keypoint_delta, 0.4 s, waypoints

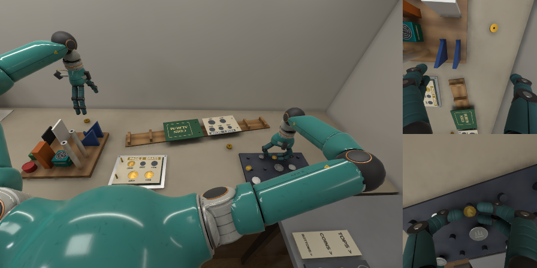R 372 629 533, 2 100 0, 98 -2 -20, 22, tips 0 -20 130, 12 19 131, -12 20 131. L -459 463 671, 0 100 0, -6 0 100, 126, tips 0 83 140, 12 -82 142, -12 -82 142. Base. Camera 651, 4 68 73, 100 -6 0

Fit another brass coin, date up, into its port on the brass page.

R499500499514500498487500503t500506500i500491500m500491500 L500500500500500495499500504t500500500i500500500m500500500 B500500500
